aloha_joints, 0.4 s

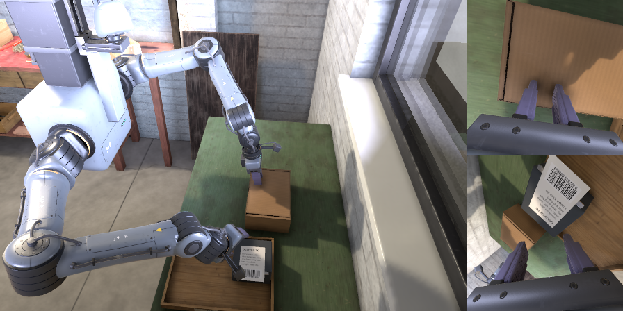R joints 113 69 -120 104 -44 24 -4, 527 -289 160, 25 58 -78, -59 -54 -59, 60. L joints 107 9 -120 83 -62 8 -15, 574 44 94, 20 0 -98, -1 -100 0, 28. Torso joints 558. Base. Camera 586 -842 1000, -9 74 -67, 99 11 0
[1.864, 0.149, -2.088, 1.446, -1.077, 0.147, -0.267, 0.30, 1.971, 1.204, -2.096, 1.820, -0.770, 0.426, -0.070, 0.64, 0.558, 0.000, 0.000, 0.000]

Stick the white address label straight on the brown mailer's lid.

[1.850, 0.149, -2.094, 1.448, -1.067, 0.127, -0.264, 0.30, 1.835, 1.032, -2.229, 1.249, -0.680, 1.088, -0.834, 0.64, 0.558, 0.000, 0.000, 0.000]
